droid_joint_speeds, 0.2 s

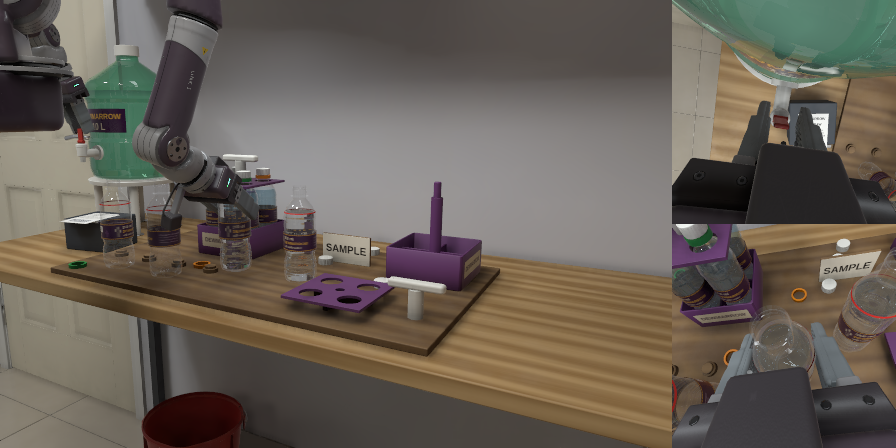R joints 59 30 74 94 -39 -69 -14, 339 -389 146, 80 -19 -57, -23 -97 1, 57. L joints -3 43 13 78 15 25 -26, 629 131 283, 36 -12 -93, -29 -96 1, 30. Torso joints 834. Base. Camera -576 -764 315, 96 20 -20, 20 -98 0

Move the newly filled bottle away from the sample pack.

[0.02, 0.38, 0.05, -0.35, 0.00, -0.06, -0.05, 0.42, 0.00, 0.00, 0.00, 0.00, 0.00, 0.00, 0.00, 0.68, 0.000, 0.000, 0.000, 0.00]
